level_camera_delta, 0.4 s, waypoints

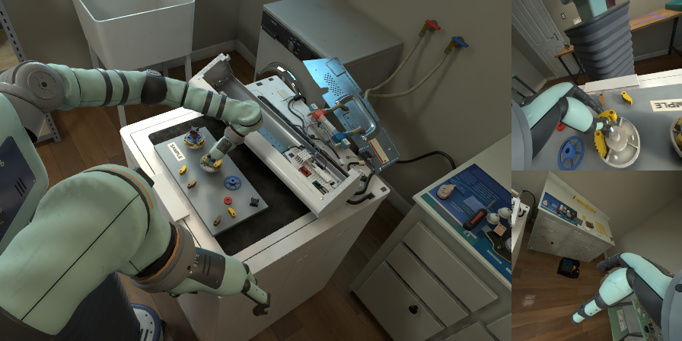R 3 440 159, 0 100 0, 100 0 -9, 81, tips 13 -10 103, 18 89 104, 3 90 105. L -50 897 749, -35 92 17, 42 0 91, 2, tips 13 -27 104, 14 -47 105, 5 -38 53. Base. Camera 969, 9 77 63, 99 -11 0

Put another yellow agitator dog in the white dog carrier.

R500500500500500500500 L500510500500499500498t501488496i502512495m500500500 B500500500
